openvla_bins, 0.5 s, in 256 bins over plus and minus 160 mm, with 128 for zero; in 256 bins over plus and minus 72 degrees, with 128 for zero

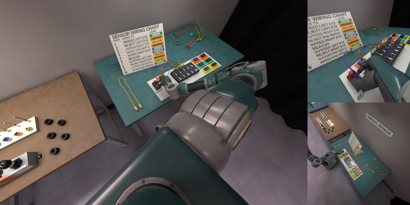R 37 -150 788, -60 3 80, 47 -80 39, 2, tips 14 34 124, 16 58 126, 7 45 63, -10 43 56, -22 42 51. Base. Head -44 64. Camera 720, 0 -44 -90

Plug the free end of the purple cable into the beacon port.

128 131 132 128 128 128 0 128 129 128 128 127 127 128 128 128 128 128 128 128 128 128 128 128 128 128 128
